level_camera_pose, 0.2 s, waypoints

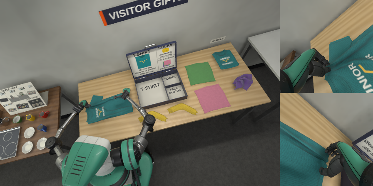R -369 1441 751, 0 100 0, -20 0 98, 56, tips 15 11 124, 21 82 125, 4 82 125, -13 82 122, -27 85 109. L -769 1422 645, 0 100 1, 21 1 -98, 1, tips 15 -37 125, 20 -53 126, 3 -53 126, -13 -47 122, -27 -49 110. Base. Camera 2270, -14 87 47, 99 16 0
R408860438500600500480500598056t500500500i500500500m500500500r500500500l500500500 L308856411500600501521501402001t500500500i500500500m500500500r500500500l500500500 B500500500

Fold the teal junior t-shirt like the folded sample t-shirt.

R408863438500600500480500598056i500501500 L308856411500600501521501402000t504465483i500520491m502511494 B501500500
